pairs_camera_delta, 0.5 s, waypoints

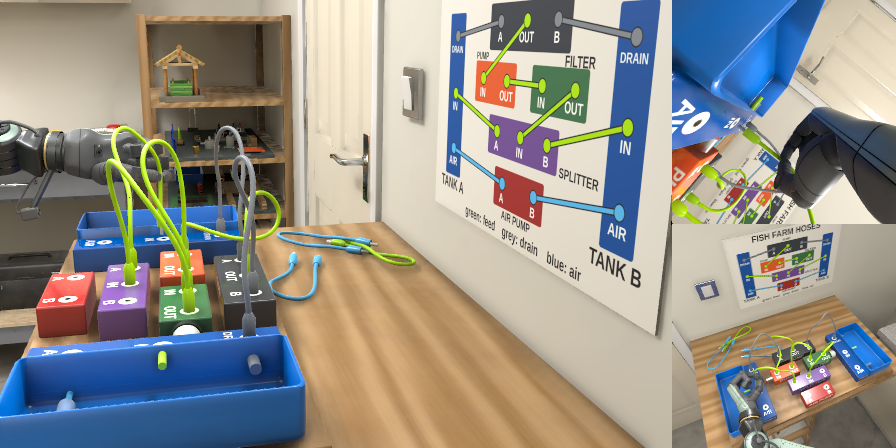R -266 -75 1122, 84 17 -51, 53 -12 84, 0, tips 22 47 129, 25 64 132, 8 54 76, -14 51 68. Base. Camera 371, 0 -97 -25

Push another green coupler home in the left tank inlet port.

position x=+6 y=+0 z=+0 rotation rx=+0.0 ry=-2.1 rz=+4.6 grip=+1 thumb thumb_x=+5 thumb_y=+25 thumb_z=-17 index index_x=+5 index_y=-24 index_z=-18 middle middle_x=+0 middle_y=+0 middle_z=+0 ring ring_x=+0 ring_y=-1 ring_z=+0 | base forward=+0 left=+0 turn_left=+0.0
